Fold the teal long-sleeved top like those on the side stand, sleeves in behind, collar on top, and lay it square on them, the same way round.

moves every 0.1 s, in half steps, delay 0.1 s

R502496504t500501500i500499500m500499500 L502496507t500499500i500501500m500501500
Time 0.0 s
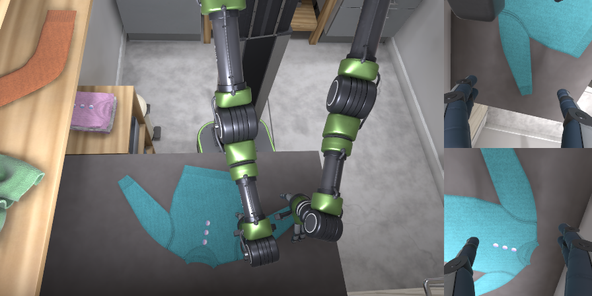C565 R535761291500600500524500403126t500425646i512574647m488574647e520675354 L573747306500600500476500597126t500575645i512426647m488426647e594660368

R502498504500504500500t500503501i500498501m500498501 L503500510500498500500t500497501i500502501m500502501
R502498504500508500500t500507503i500495502m500495502 L503504512500494500500t500493503i500505502m500505502
R500500503500514500500t500504501i500497501m500497501 L506508518500488500500t500496501i500503501m500503501
R500500503500520500500t500511503i500491502m500491502 L508512519500484500500t500488504i500509503m500509503
R500502503500524500500t500499499i500502499m500502499 L510516523500480500500t500500499i500499499m500499499
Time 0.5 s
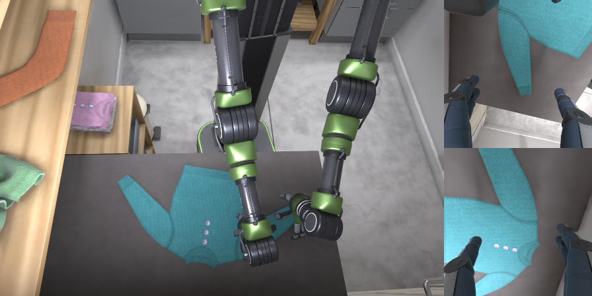C565 R536761291500600500521500402123t500430648i512570648m488570648e520674353 L573748307500600500473500596124t500570647i512429648m488429648e595662369

R502502504500530500500t500510502i500492502m500492502 L512520527500476500500t500490502i500508502m500508502
R502504504499534502500t500497497i500501498m500501498 L512522530499474502500t500504497i500498498m500498498
R502504504499538502500t500499497 L512524533499470502500t500502497i500500498m500500498
R503504505500540500500t500497497i500502498m500502498 L512526537499468502500t500503497i500499498m500499498
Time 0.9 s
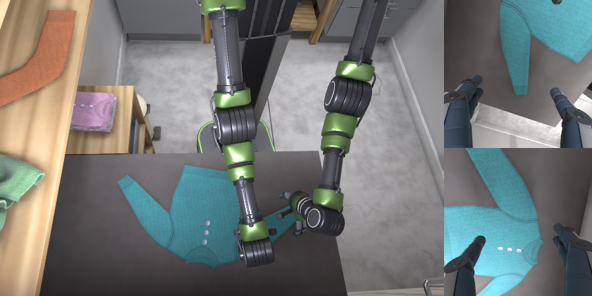C565 R536762291500600500507500400111t500437648i512565649m488565649e519674352 L574751310500600500462500593112t500563648i512435649m488435649e597669375

R505504504500544500500t500501499i500498499m500498499 L512530540500466500500t500499499i500502499m500502499
R505504504500546500500t500504499 L511530544500466500500t500496499i500503499m500503499
R506504502500546500500t500505500i500496500m500496500 L511528544500466500500t500495500i500505500m500505500
R506504502498546499500t500505500i500491500m500491500 L508526547500466500500i500509500m500509500
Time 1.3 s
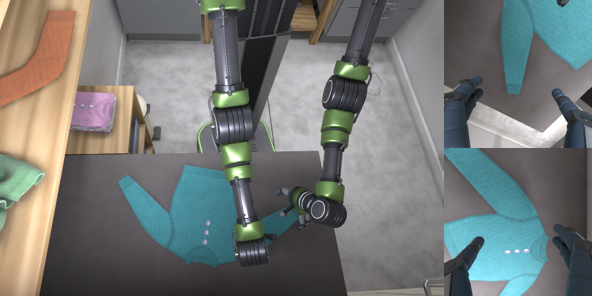C565 R536763291500600500484500401112t500435646i512564647m488564647e517674353 L576756315500600500446500584113t500565646i512435647m488435647e600678383

R508502503498546499500t500506500i500496499m500496499 L508522547500468500500t500495500i500505500m500505500
R508502503498546499500t500505500i500491499m500491499 L506518548500470500500t500495500i500504500m500504500
R508502503500544500500t500505500i500496500m500496500 L503516548500472500500t500495500i500504500m500504500
R509502502500544500500t500505500i500495500m500495500 L502514550500474500500t500495500i500504500m500504500
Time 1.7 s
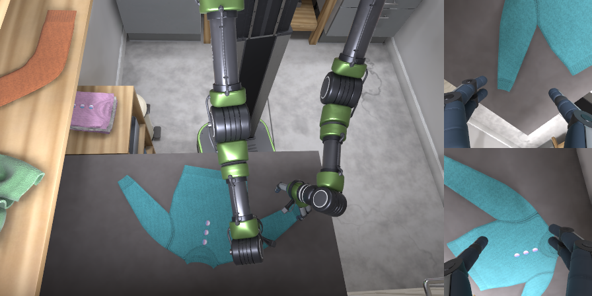C565 R537764291500600500457500410097t500442645i512556646m488556646e515677356 L577760323500600500431500572100t500559645i512442647m488442647e603687395

R510502500500544500500t500505500i500494500m500494500 L500512551500474500500t500495500i500505500m500505500
R512502501500546500500t500505500i500495500m500495500 L500512551499476502500t500495500i500504500m500504500
R513502503500546500500t500505500i500495500m500495500 L499510553499476502500t500495500i500505500m500505500
R514502501498548499500t500505500i500495500m500495500 L499510553500476500500t500495500i500505500m500505500
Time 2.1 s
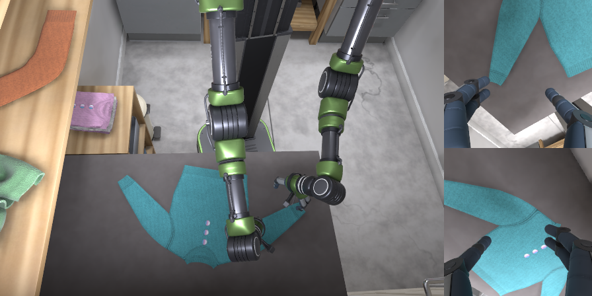C565 R538765291500600500440500420087t500447645i512551646m488551646e514679357 L577762329500600500423500563090t500554645i512447647m488447647e604691403

R514502501498548499500t500505500i500495500m500495500 L498510554500476500500t500495500i500505500m500505500
R516502500498548499500t500505500i500495500m500495500 L495510555500476500500t500495500i500505500m500505500
R517502501500550500500t500505500i500495500m500495500 L495510555500478500500t500495500i500505500m500505500
R519502502500550500500t500505500i500495500m500495500 L497508556500478500500t500495500i500505500m500505500
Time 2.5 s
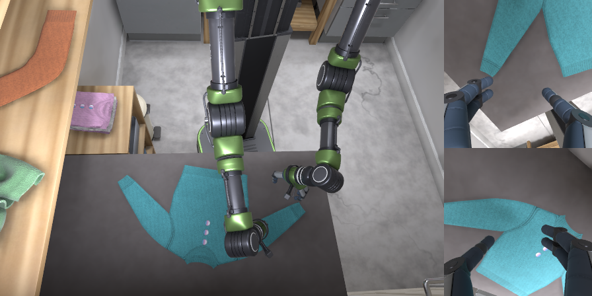C565 R541765290500600500419500441074t500453645i512545647m488545647e513683362 L576764338500600500414500552078t500547645i512453647m488453647e606697415

R520500500500550500500t500505500i500495500m500495500 L495506558500480500500t500495500i500505500m500505500
R519502502500550500500t500505500i500495500m500495500 L494506559500480500500t500495500i500505500m500505500
R522500502498550499500t500505500i500495500m500495500 L494506559500480500500t500495500i500506500m500506500
R522502502498552499500t500505500i500495500m500495500 L493506561500482500500t500495500
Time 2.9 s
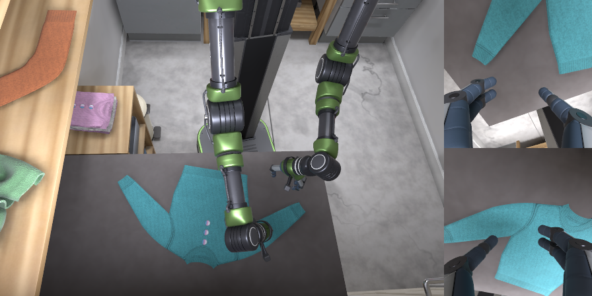C565 R543766290500600500408500462065t500458645i512540647m488540647e513685365 L576765346500600500410500543068t500543645i512457647m488457647e607699423

R523500500498550499500t500505500i500495500m500495500 L491504559500482500500t500495500i500505500m500505500
R523500500498548499500t500505500i500495500m500495500 L490504558499484502500t500495500i500505500m500505500
R521500499500546500500i500497500m500497500 L492504555499486502500t500495500i500505500m500505500
R520500500500544500500t500513497i500490498m500490498 L492502552500488500500t500495500i500505500m500505500
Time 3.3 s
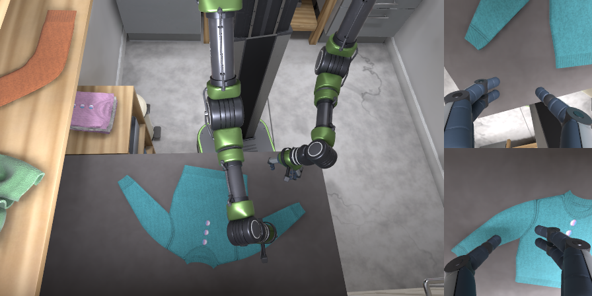C565 R547766290500600500401500488054t500464645i512535647m488535647e513688370 L574766355500600500406500534057t500537645i512463647m488463647e608701433

R520500500500540500500t500504500i500497500m500497500 L491502547500490500500t500495500i500505500m500505500
R517498501497534500500t500512497i500490498m500490498 L492500542500490500500t500496500i500505500m500505500
R516500502498530499500t500498501i500501501m500501501 L492500539t500493499i500506499m500506499
R514498501498526499500t500504500i500497500m500497500 L494500533500494500500t500484495i500512497m500512497
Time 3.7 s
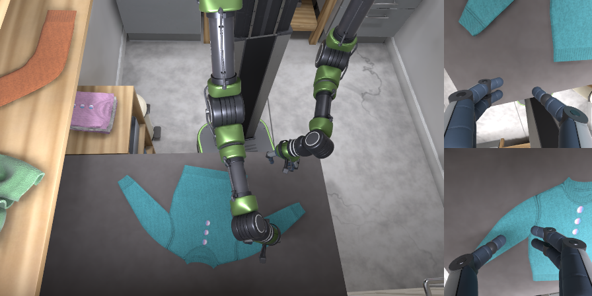C565 R550766290500600500401500510039t500472644i512529646m488529646e514690374 L573766362500600500404500528046t500531646i512468647m488468647e610702441

R512498501500522500500t500496502i500502501m500502501 L492500529500496500500t500495499i500504499m500504499
R507498501500516500500 L495500522500496500500t500503501i500499501m500499501
R504498501
Li500497501m500497501
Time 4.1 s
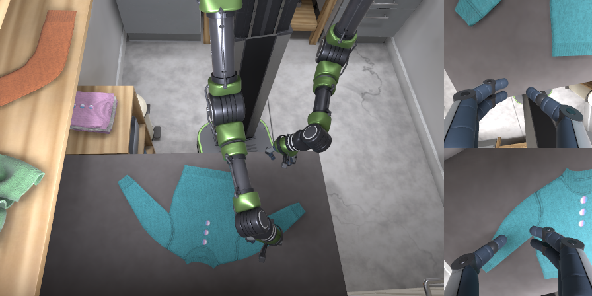C565 R552766290500600500403500523038t500472645i512528646m488527646e514691376 L572766366500600500403500525031t500523644i512475646m488475646e611702445

hold
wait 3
R499498504 L499498504
hold
hold
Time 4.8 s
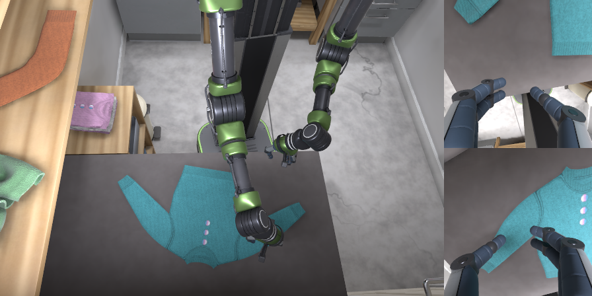C565 R552766290500600500403500525040t500471646i512528646m488528646e514691376 L572766367500600500403500525039t500529645i512472647m488472647e611702446

R500498503 L500498503
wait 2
B500499500
B500492502
B499480506
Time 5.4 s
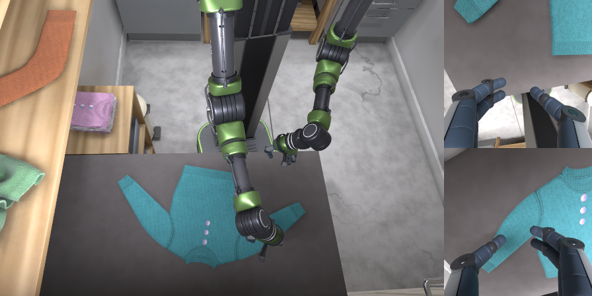C565 R552766290500600500403500525040t500471646i512528646m488528646e514691376 L572766367500600500403500525039t500529645i512472647m488472647e611702446

B499466511
B499455514
B499447516
B499442517
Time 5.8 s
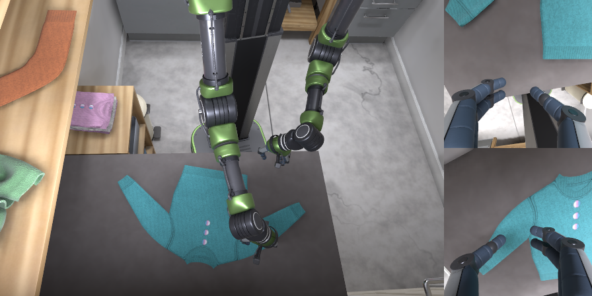C565 R545766287500600500402500522040t500471646i512528646m488528646e504691372 L563766365500600500402500522039t500529645i512472647m488472647e599702445

B499441518
B499445517
B499452515
B499461512
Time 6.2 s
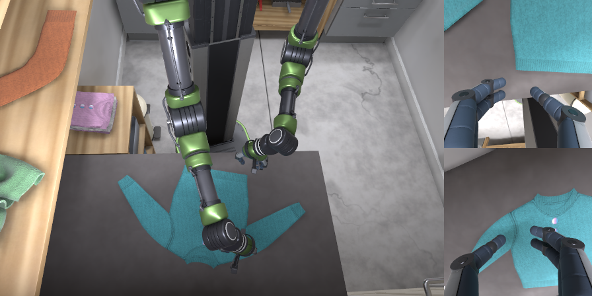C565 R528766281501600500401500517040t500471646i512528646m488528646e485691364 L542766360500600500401501517039t500529645i512472647m488472647e576702442

R506496505499500502500 B499472509
B499485505
hold
hold
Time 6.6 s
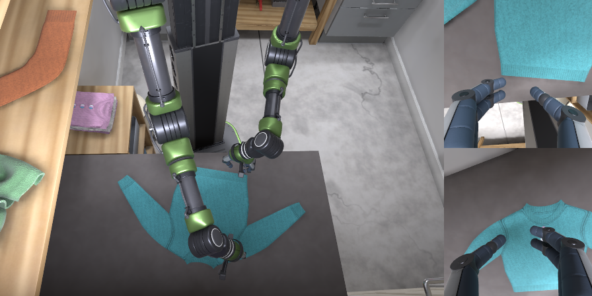C565 R520766278500600500401500514040t500471646i512528646m488528646e474691360 L532766357501600500401501514039t500529645i512472647m488472647e563702440

hold
hold
hold
hold
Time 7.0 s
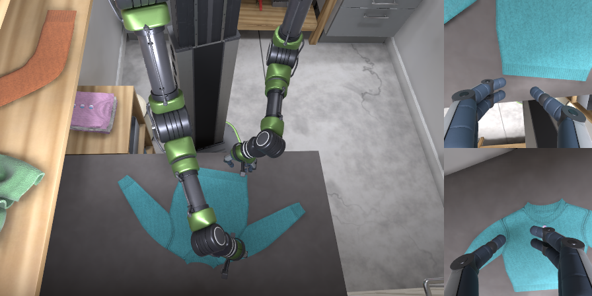C565 R522766278500600500401500514040t500471646i512528646m488528646e475691360 L533766357500600500401500514039t500529645i512472647m488472647e564702440

R496504502 L496504502
R500518503e502516497 L500518503e500518497
R502536504e502534497 L502538504e500536497
R503552502e501550496 L503554502e500552497
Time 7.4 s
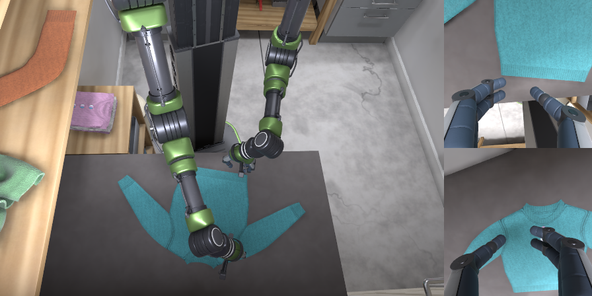C565 R521767278500600500401500514040t500471646i512528646m488528646e474692360 L532767357500600500401500514039t500529645i512472647m488472647e564702440

R502558501e501556496 L502560501e500558497
R500556500e501558498 L500556500e500558497
R499542502e500550500 L499542502e500550500
hold
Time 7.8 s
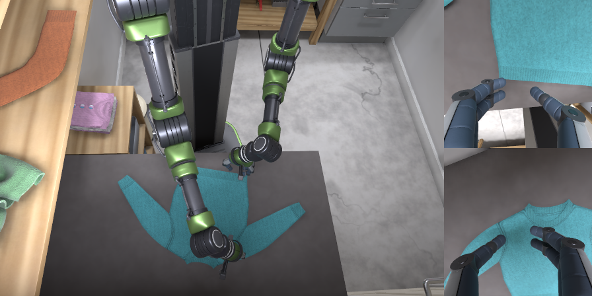C565 R521776278500600500401500514040t500471646i512528646m488528646e475700360 L533776357500600500401500514039t500529645i512472647m488472647e564710440

hold
hold
hold
hold
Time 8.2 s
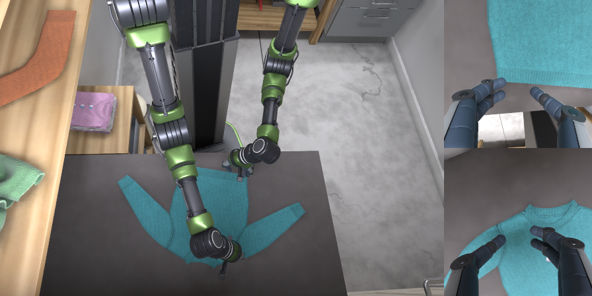C565 R521779278500600500401500514040t500471646i512528646m488528646e474704360 L533779357500600500401500514039t500529645i512472647m488472647e564714440

hold
R502508501 L502508501
R503518502 L502520501
R506532502 L504532501
R507540501 L506542499
